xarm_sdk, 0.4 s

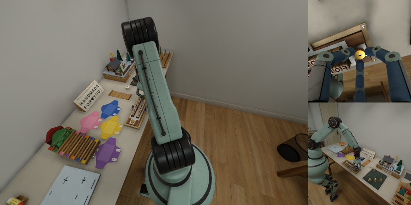R 249 -441 56, 0 0 -100, -77 -64 0, 25, tips 0 -20 146, 18 10 146, -18 11 146. Base. Head -73 51. Camera -6 137 728, 18 -61 -77, -96 -29 0
arm.set_servo_cartesian([248.7, -440.7, 55.5, -179.9, -0.3, -50.4])
arm.set_gripper_position(151)
arm.move_thumb(0.0, -20.4, 146.4)
arm.move_index(18.0, 10.4, 146.2)
arm.move_middle(-17.5, 11.0, 146.1)
base.move(0.0, 0.0, 0.0)
head.move(-73.3, 50.5)

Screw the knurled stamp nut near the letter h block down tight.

arm.set_servo_cartesian([248.6, -440.7, 55.7, -180.3, -0.1, 0.3])
arm.set_gripper_position(167)
arm.move_thumb(0.0, -21.7, 146.4)
arm.move_index(18.2, 10.6, 146.1)
arm.move_middle(-18.8, 11.0, 146.1)
base.move(-0.1, 0.2, 0.0)
head.move(-73.2, 50.6)
